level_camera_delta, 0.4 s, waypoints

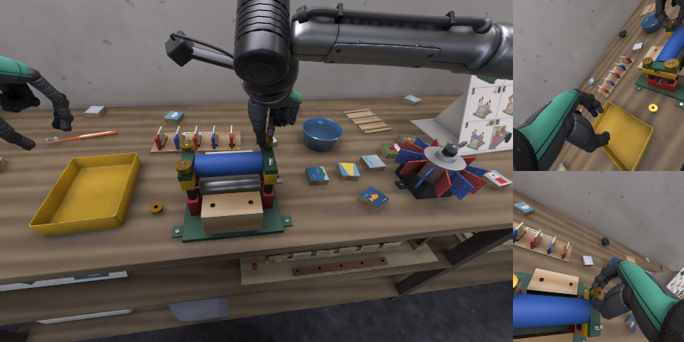R 19 245 328, -1 100 1, 28 -1 96, 16, tips 12 33 123, 24 60 124, 7 67 126, -10 43 56, -22 42 51. L -325 197 273, -1 100 -1, -31 -1 -95, 37, tips 15 -20 124, 24 -72 125, 6 -73 125, -10 -40 66, -22 -39 60. Base. Head -7 36. Camera 393, 2 71 70, 100 -2 0

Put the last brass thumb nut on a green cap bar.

R504500498499526500485t510522492i498492497m498481492r500500500l501499500 L502499499500500500500t500500500i500501500m500500500r500500500l500500500 B500500500 E499500
